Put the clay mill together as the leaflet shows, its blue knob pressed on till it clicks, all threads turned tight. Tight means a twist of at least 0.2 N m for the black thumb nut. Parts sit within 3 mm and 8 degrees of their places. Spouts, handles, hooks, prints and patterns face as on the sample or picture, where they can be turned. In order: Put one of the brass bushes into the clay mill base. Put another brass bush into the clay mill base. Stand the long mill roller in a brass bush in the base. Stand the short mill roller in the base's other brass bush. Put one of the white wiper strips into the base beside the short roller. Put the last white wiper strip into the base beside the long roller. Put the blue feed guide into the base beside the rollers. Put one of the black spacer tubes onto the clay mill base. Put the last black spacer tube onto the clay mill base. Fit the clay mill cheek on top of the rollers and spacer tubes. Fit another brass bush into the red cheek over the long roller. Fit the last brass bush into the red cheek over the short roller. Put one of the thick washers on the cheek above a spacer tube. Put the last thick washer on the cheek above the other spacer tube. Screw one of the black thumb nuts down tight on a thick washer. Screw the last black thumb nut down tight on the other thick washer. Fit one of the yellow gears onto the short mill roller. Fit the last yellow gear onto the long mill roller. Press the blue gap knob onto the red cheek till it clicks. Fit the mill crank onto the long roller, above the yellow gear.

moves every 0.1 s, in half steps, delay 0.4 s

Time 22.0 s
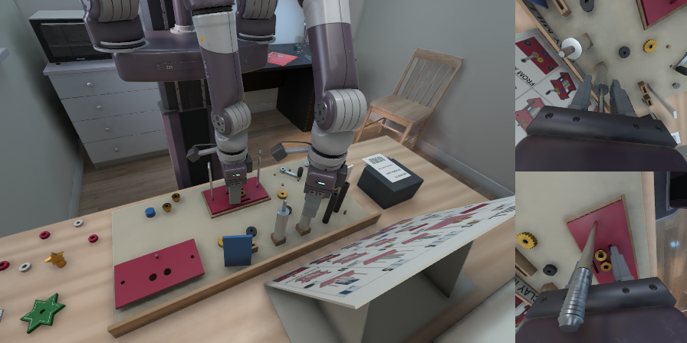C541 R488617360501600500472500596035e469494374 L531602338499600500526500596035e518496387

R486408467
R477422447501502502500
R470444426
R465464410
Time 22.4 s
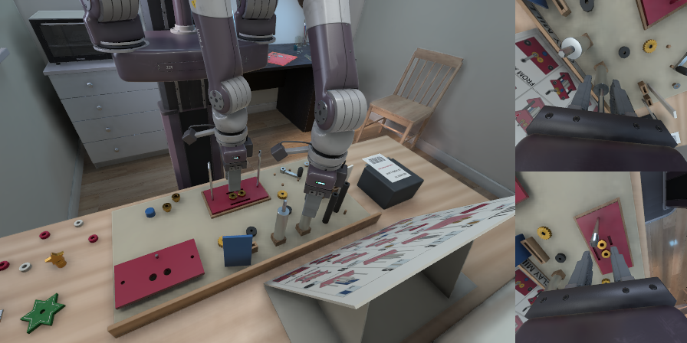C541 R487602359501600500472501596035e466483376 L531602338499600500526500596035e518496387

R463484405
R461496406499502503500
R463504411
R466508423
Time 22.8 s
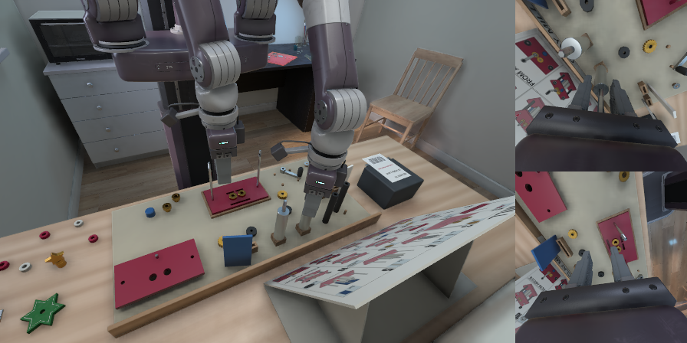C541 R482587346501600500473500596035e457472374 L531602338499600500526500596035e518496387

R476512445
R485514465
R493512484
hold
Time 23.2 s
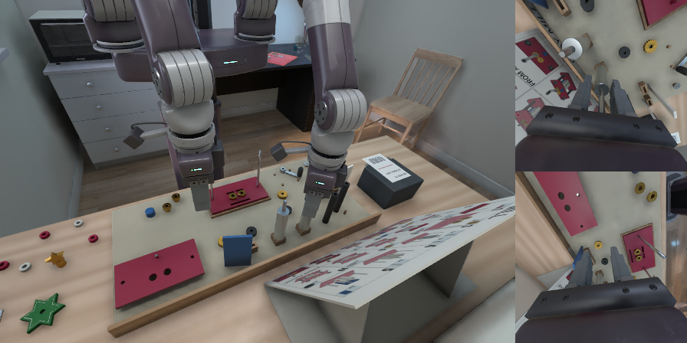C541 R475587327500600501474499597035e450475364 L531602338499600500526500596035e518496387

hold
hold
hold
L499498503500500500465
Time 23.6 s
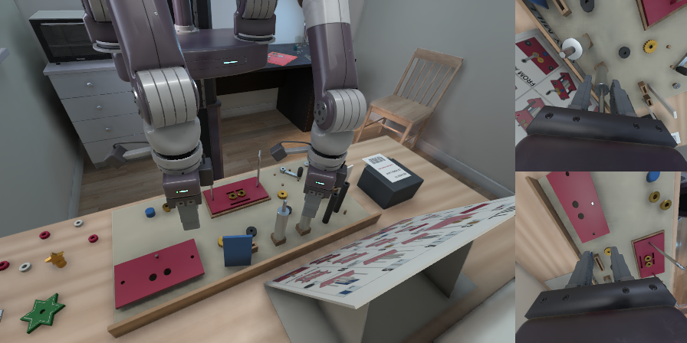C541 R472590320500600500474500597035e448480359 L531602338499600500526500596035e518496387

hold
hold
hold
L499496503
L499488503
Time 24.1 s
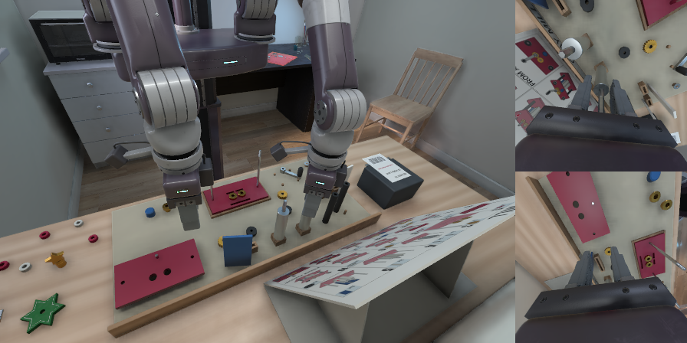C541 R472590320500600500474500597035e448480359 L531602338499600500526500596024e518496387

L499474503
L497456503
L492444506500502500500
L467446519500512500500
L440460533500522500500
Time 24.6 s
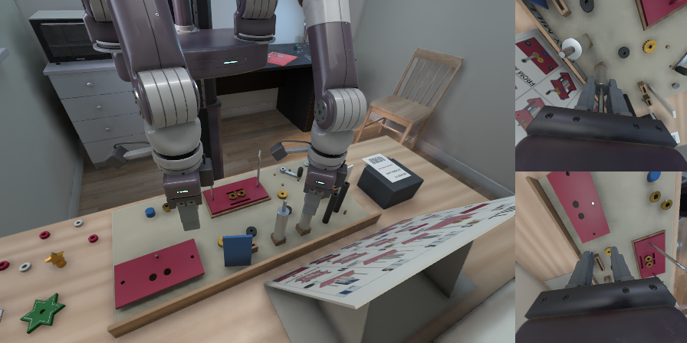C541 R472590320500600500474500597035e448480359 L531601338499600500526500596024e518495387

L420480542502526499500
L413498545502528499500
L409506547501530502500
L413506545501532502500
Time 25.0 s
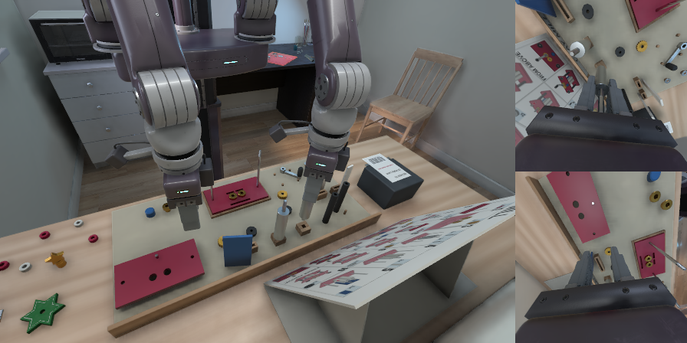C541 R472590320500600500474500597035e448480359 L528591339499600500530500595024e516486390

L413506545501532502500
L413506547501530502500
L422508541500526500500
L436508534500520500500
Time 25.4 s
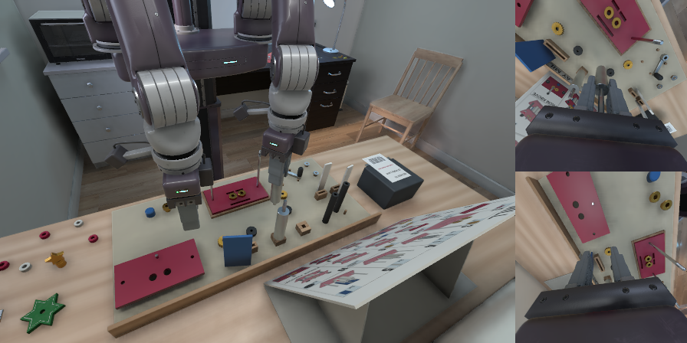C541 R472590320500600500474500597035e448480359 L510589349500600500549500587024e505478393

L458510523501514502500
L477512512501508502500
L492508506
hold
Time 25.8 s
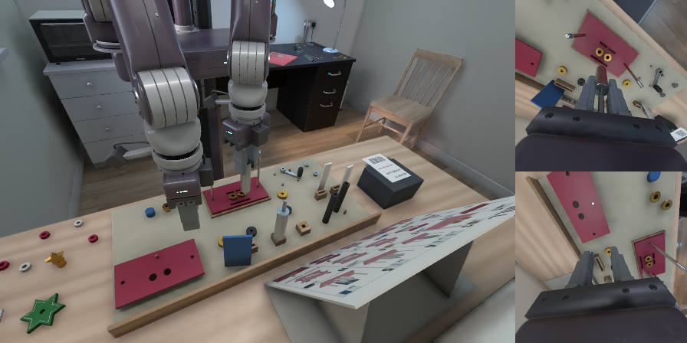C541 R472590320500600500474500597035e448480359 L493591358500600500567500574024e495474396

R499498503
hold
hold
hold
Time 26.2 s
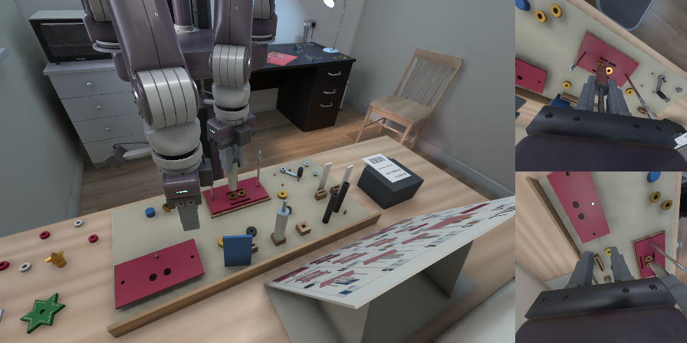C541 R472590320500600500474500597035e448480359 L486593361500600501572500569024e491475396

Re502504499 Le500498491
hold
hold
hold
hold
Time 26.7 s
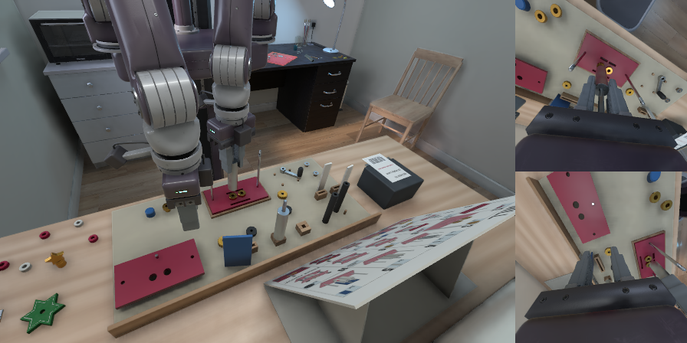C541 R472590320500600500474500597035e448480359 L486593361499600501572500569024e491475396

L501506502
L500512500
L500510500
L499506503
L499506503
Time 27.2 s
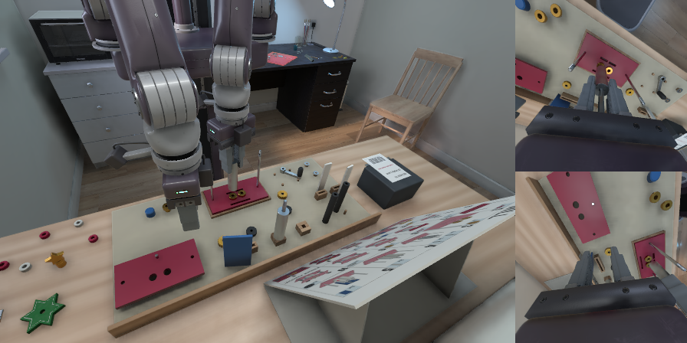C541 R472590320500600500474500597035e448480359 L486593361499600501572500569024e491475395

L499508503
L501510502
L501512502
L501512502
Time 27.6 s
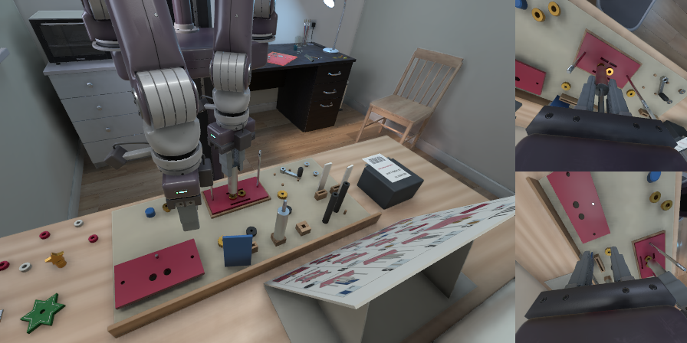C541 R472590320500600500474500597035e448480359 L486596361499600501572500569024e491477394

L499510503
L500506504
hold
hold
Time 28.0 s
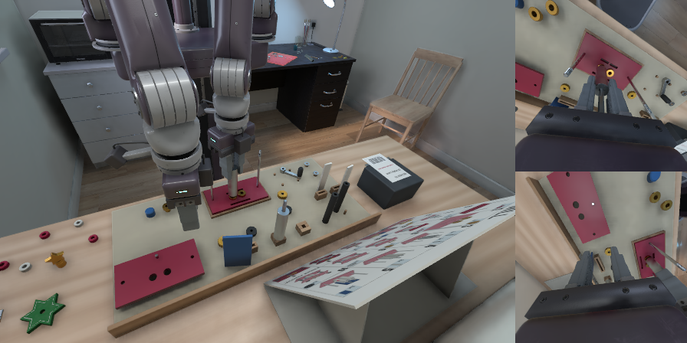C541 R472590320500600500474500597035e448480359 L486599361499600501572500569024e490479393

L501500502500500500511
hold
hold
hold
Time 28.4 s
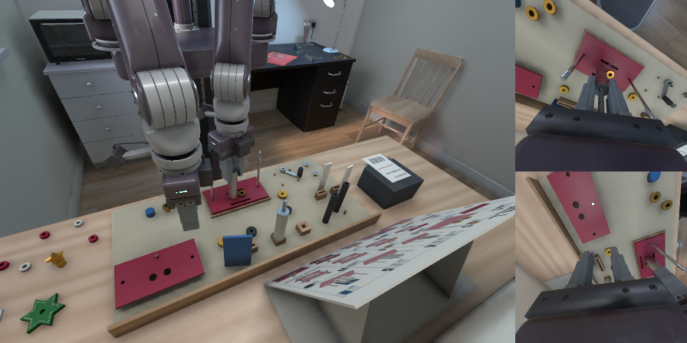C541 R472590320500600500474500597035e448480359 L486600361499600500572500569024e490480392

L499490503
L499480503
L500460504
L502436504
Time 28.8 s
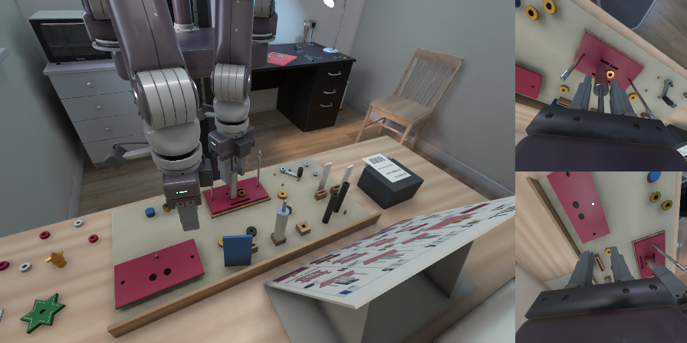C541 R472590320500600500474500597035e448480359 L486601361499600500572500569035e490480392

R502492504 L508414503
R504482505 L518404505500502500500
R520472506 L537412510500504500500
R544464511 L566434515502504499500
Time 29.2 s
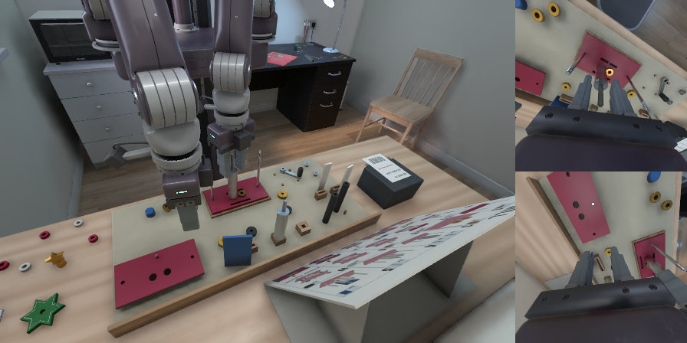C541 R472590320500600500474500597035e448480359 L486594361499600500572500569035e490477394

R569466518500502500500 L588464516502506499500
R588476522 L599496517500506500500
R598486525 L605516520500506500500
R598492525 L603526520501506497500
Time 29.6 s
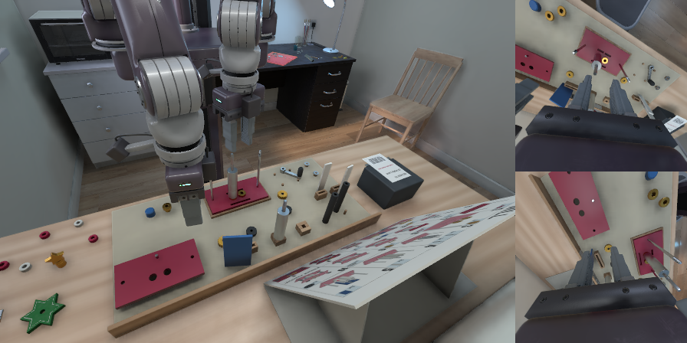C541 R475586320500600500474500597035e449478360 L492576362499600500573501568035e494463403

R596498525 L599530517501506497500
R595506526499500498500 L598532518501506497500
R585518524 L600532519499506498500
R566530517 L600530519499506498500
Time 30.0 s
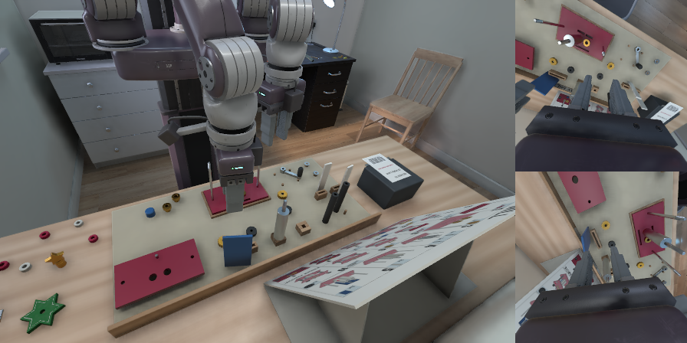C541 R494581325500600500475500597035e457479365 L513576365499600500576501565035e505461406

R542534512 L599530517499506498500
R518530505 L598532518499506498500
R503522503 L590530517501506497500
L576526515501506497500
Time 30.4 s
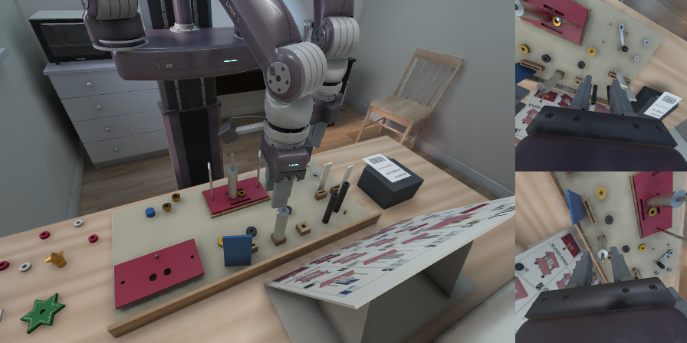C541 R513584330500600500475500597035e468488368 L534582368499600500579501561035e518466405

L558522512
L539518509499502498500
L520512506
hold
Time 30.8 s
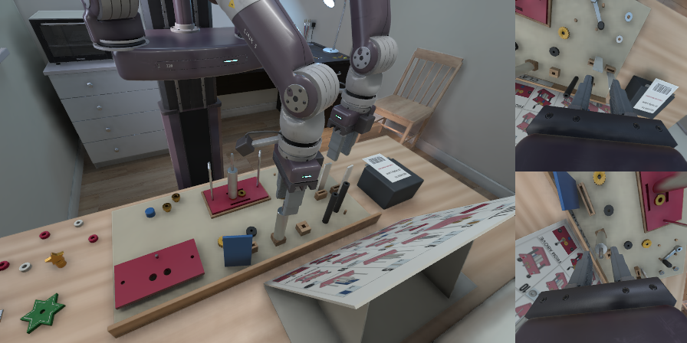C541 R518590331500600500475500597035e471497369 L554589371499600500582501558035e532473405

L500498500
L498498501499500498500
L498498501
hold
